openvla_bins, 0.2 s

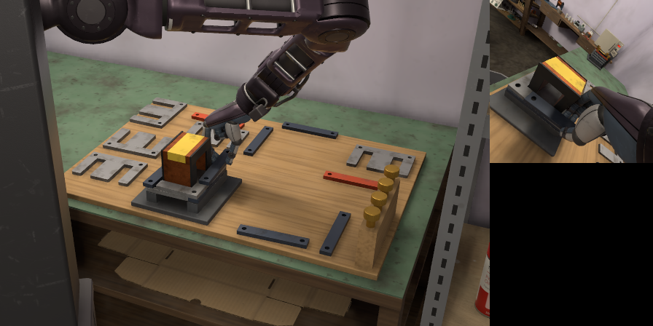R -45 -11 1252, -5 89 46, -93 -21 30, 14, tips 11 23 105, 20 50 105, 5 50 105, -8 36 47, -18 35 43. Base. Camera 700, 1 -86 -51

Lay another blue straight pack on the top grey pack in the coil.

128 128 128 128 128 128 47 126 114 132 130 136 131 128 135 130 128 128 128 128 128 128 128 128 128
